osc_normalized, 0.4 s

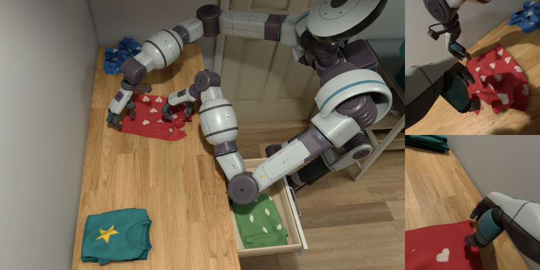R 903 -101 860, -8 -6 -99, 81 57 -10, 52, tips 21 22 153, 30 94 155, 6 95 154. L 659 -85 902, 0 0 -100, -100 8 0, 53, tips 21 -22 154, 30 -95 155, 5 -95 155. Base. Camera 719 898 2019, -11 -60 -79, -99 11 5

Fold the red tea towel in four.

[0.002, 0.047, 0.001, 0.020, -0.048, -0.414, 0.14, 0.000, 0.000, 0.000, 0.000, 0.000, 0.000, 0.000, 0.000, 0.000, 0.038, 0.118, -0.063, 0.007, 0.007, 0.076, 0.12, 0.000, 0.000, 0.000, 0.000, 0.000, 0.000, 0.000, 0.000, 0.000, 0.000, 0.000, 0.000]
